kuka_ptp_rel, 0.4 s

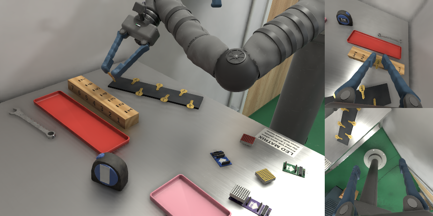R joints 116 1 -96 94 -95 100 -159, 400 115 250, 0 0 -100, 62 -79 0, 124. L joints 45 48 -47 107 123 158 33, 564 472 107, 28 72 -63, 96 -27 11, 19. Camera 215 1196 517, 22 -81 -55, -94 -32 9

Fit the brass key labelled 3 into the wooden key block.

L: PTP_REL {A1 -2.80, A2 1.65, A3 -7.85, A4 1.28, A5 -12.43, A6 -3.88, A7 2.70}
L: GRIP(12.8)
